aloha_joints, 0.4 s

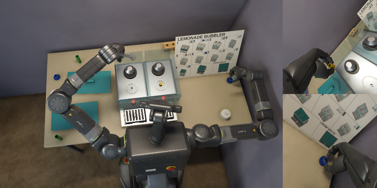R joints 91 96 -75 91 95 -57 -6, 471 -579 52, -7 0 -100, 100 1 -7, 29, tips 15 25 125, 24 69 125, 7 69 126, -10 40 66, -22 39 59. L joints 148 39 -96 96 100 -80 42, 540 132 322, -2 2 -100, -96 28 3, 11, tips 15 -34 124, 23 -60 125, 6 -60 125, -10 -42 60, -22 -40 54. Torso joints 112. Base. Camera -74 98 1343, 36 -5 -93, -12 -99 1
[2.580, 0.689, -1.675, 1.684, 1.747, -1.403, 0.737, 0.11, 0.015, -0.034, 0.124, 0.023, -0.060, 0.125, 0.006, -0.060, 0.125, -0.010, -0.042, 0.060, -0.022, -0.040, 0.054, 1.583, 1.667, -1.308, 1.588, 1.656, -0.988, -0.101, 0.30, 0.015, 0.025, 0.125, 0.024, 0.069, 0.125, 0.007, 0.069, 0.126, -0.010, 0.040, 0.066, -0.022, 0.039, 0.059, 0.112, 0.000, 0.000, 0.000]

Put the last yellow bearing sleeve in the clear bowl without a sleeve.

[2.579, 0.768, -1.665, 2.053, 1.725, -1.327, 0.948, 0.00, 0.016, -0.039, 0.122, 0.024, -0.058, 0.124, 0.006, -0.059, 0.125, -0.011, -0.042, 0.059, -0.021, -0.040, 0.054, 1.582, 1.667, -1.310, 1.586, 1.656, -0.986, -0.102, 0.30, 0.015, 0.024, 0.125, 0.024, 0.068, 0.126, 0.007, 0.069, 0.126, -0.010, 0.040, 0.066, -0.021, 0.039, 0.059, 0.113, 0.000, 0.000, 0.000]
